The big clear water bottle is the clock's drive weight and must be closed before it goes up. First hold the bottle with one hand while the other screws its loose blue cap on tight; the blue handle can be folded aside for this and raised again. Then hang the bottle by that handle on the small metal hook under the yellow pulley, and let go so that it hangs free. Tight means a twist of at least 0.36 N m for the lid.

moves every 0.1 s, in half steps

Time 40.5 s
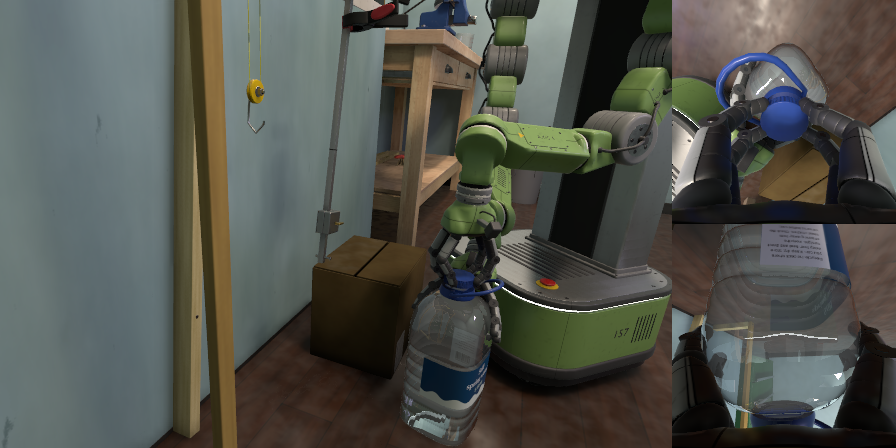C518 R563608434461569440584500445126t519416640i518578644m482576645r482420643e605519531 L561582431500600503401501484031t520523645i518476645m482473645r482528646e634517454

Li503545474m503547474r503451473
Ri500497501m500497501r500507502 L502500504500502500500t499477491i502536483m502537483r502460482
R500502498t500501501i500499501m500499501r500502501 L502500504500494500500t499492497i501513496m501514496r501485496
Rt500499500i500501500m500501500r500499500 L502500504500488498500t500501500i500500501m500500501r500500501
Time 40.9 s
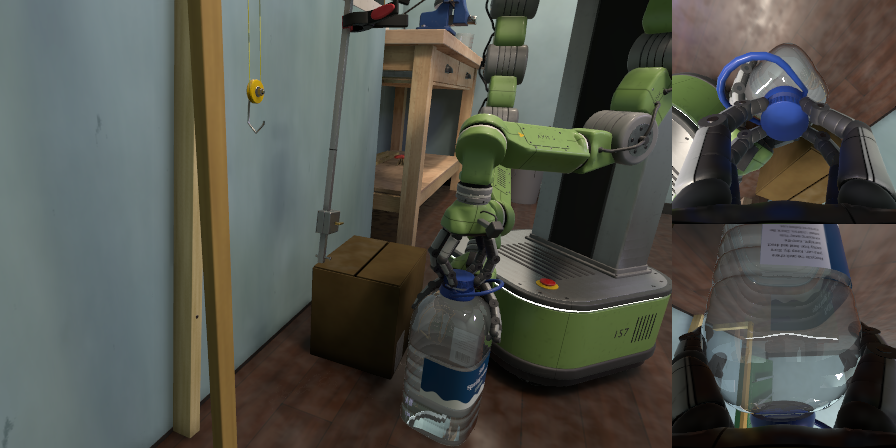C518 R563609434461569440584500446126t519415640i518579643m482577644r482420642e605519531 L561582431500600503402501479033t520524645i518476646m482473646r482529646e634517454

Rt500498499i500501499m500501500r500498499 L502500504500490498500t500501500i500499500m500499500r500501500
Rt500499499i500501499m500501501r500498499 L502498504t500501500i500498500m500499500r500501500
Rt500498498i500502498m500502500r500498498 L502488504500496500500m500499500r500501500
R502500502t500496496i500506496m500505497r500494496 L502474502500488500500t499504500i500495500m500496500r500503500
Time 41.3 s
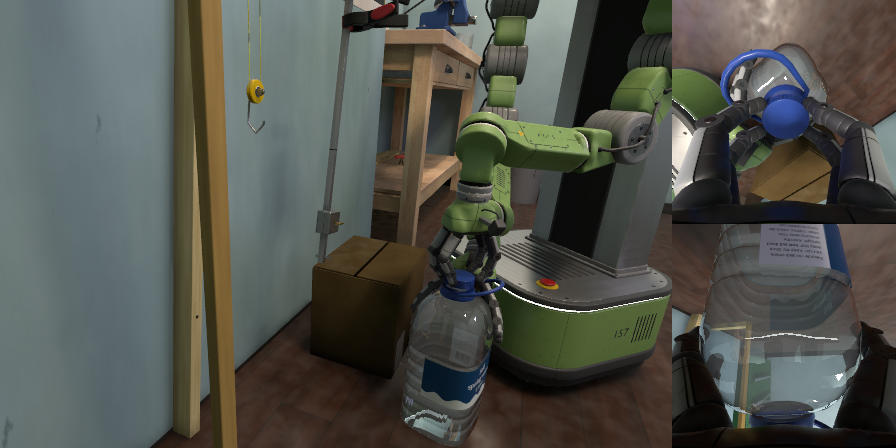C518 R563609434462569439585500447126t519412638i518581642m482581643r482417641e605519531 L561581432501600503403502475040t520528646i518473646m482471646r482532647e634516454

R509492511500506500500t500490491i500513492m500514488r500487490 L504464500500470500500t498505500i500493500
R518482520500512500500t500487488i500519489m500523482r500482488 L509466495502452500500t498505500i500494500m500497500r500502499
R525466529498516502500t500490492i500517490m500521485 L515476487502432500500t499503501r500500499
R531456535498518502500m500511493 L522486484502416500500r500499500e518500504
